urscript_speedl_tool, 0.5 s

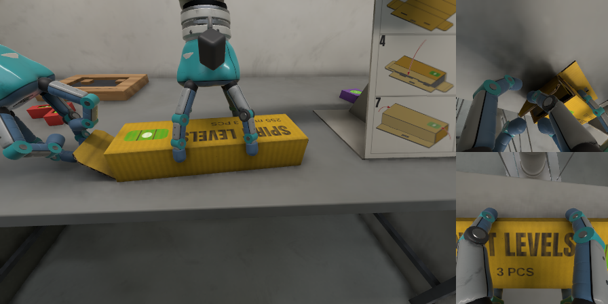R -21 145 231, 4 97 -25, -80 18 58, 121, tips 0 -66 125, 65 0 125, 0 69 124, -68 0 125. L -201 142 205, 45 89 5, -14 1 99, 6, tips 0 0 123, 27 0 123, 0 -20 91, -19 0 91. Base. Head -21 36. Camera 180, 0 59 80, 100 0 0

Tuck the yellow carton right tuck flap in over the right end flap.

speedl(in_tool([0.000, 0.001, 0.002, 0.00, 0.00, 0.00]), a=5) # right
rq_move(40) # right
set_thumb([0.000, 0.000, 0.000]) # right
set_index([0.000, 0.000, 0.000]) # right
set_middle([0.000, 0.000, 0.000]) # right
set_ring([0.000, 0.000, 0.000]) # right
speedl(in_tool([-0.067, 0.001, -0.011, 0.00, 0.00, 0.00]), a=5) # left
rq_move(242) # left
set_thumb([0.000, 0.000, 0.000]) # left
set_index([0.000, 0.000, 0.000]) # left
set_middle([0.000, 0.000, 0.000]) # left
set_ring([0.000, 0.000, 0.000]) # left
set_base([0.000, 0.000, 0.000])
set_head([0.00, 0.00])
